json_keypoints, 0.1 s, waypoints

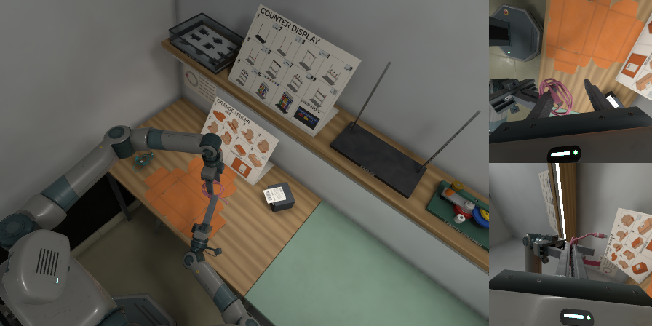R 636 -49 1142, 81 32 49, 46 18 -87, 5. L 684 -3 1118, -1 -12 -99, 92 38 -6, 70. Base. Camera 148 -442 2308, 49 29 -82, 63 -77 11
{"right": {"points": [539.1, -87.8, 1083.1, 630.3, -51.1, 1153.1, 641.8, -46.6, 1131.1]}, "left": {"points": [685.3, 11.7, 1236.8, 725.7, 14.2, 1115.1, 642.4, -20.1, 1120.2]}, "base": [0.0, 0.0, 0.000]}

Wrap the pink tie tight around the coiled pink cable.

{"right": {"points": [539.3, -87.4, 1083.4, 631.4, -50.3, 1151.4, 640.6, -46.6, 1134.0]}, "left": {"points": [685.4, 12.0, 1235.7, 725.9, 14.0, 1114.1, 642.7, -20.7, 1119.3]}, "base": [0.0, 0.3, 0.001]}
